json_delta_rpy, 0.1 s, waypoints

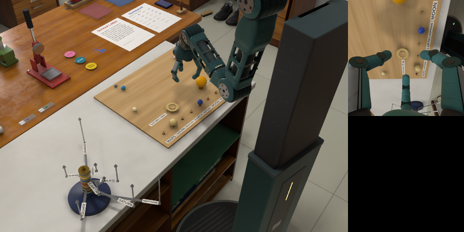R 449 -59 181, 0 1 -100, -93 36 1, 67, tips 0 -42 152, 36 21 152, -36 21 152. Base. Camera -528 790 1167, 56 -46 -69, -62 -78 2

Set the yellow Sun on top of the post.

{"arm": {"position": {"x": 26.9, "y": -87.4, "z": -34.1}, "rotation": {"roll": -0.3, "pitch": -0.4, "yaw": -11.2}, "thumb": {"thumb_x": 0.0, "thumb_y": -0.1, "thumb_z": 0.0}, "index": {"index_x": 0.2, "index_y": -0.1, "index_z": -0.1}, "middle": {"middle_x": -0.2, "middle_y": -0.1, "middle_z": -0.1}}}
